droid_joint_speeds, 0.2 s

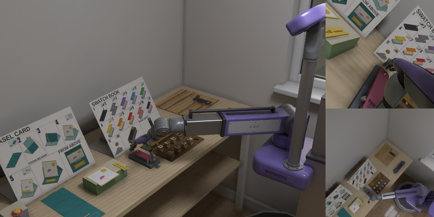R joints -47 93 150 -31 -70 51, 594 466 33, 2 -6 -100, 100 0 2, 93, tips 15 -23 116, 22 117 110, 4 119 114, -13 120 110, -29 114 88. Torso joints 500. Base. Camera -493 1775 1135, 53 -72 -45, -81 -59 0

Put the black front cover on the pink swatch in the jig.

[0.05, 0.17, -0.015, 0.05, -0.12, -0.14, 0.00, 0.000, 0.000, 0.000, 0.000, 0.000, 0.000, 0.000, 0.000, 0.000, 0.000, 0.000, 0.000, 0.000, 0.000, 0.000, 0.000, 0.000, 0.000, 0.00]
